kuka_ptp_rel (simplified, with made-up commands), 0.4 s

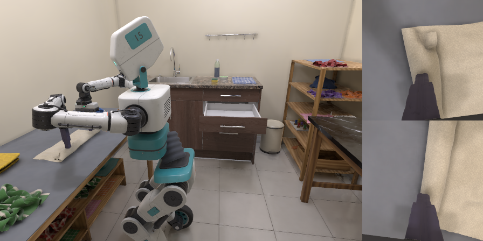R joints 104 30 -95 98 -77 90 -21, 453 -109 840, 0 0 -100, 100 -3 0, 0. L joints 103 27 -97 93 101 -88 153, 472 101 822, 0 0 -100, 100 -4 0, 0. Torso joints 202. Base. Camera -286 1062 1351, 13 -93 -35, -99 -13 -2

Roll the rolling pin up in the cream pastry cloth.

R: PTP_REL {A1 -0.02, A2 0.73, A3 -0.69, A4 3.00, A5 -0.21, A6 -1.14, A7 2.08}
L: GRIP(0.3)
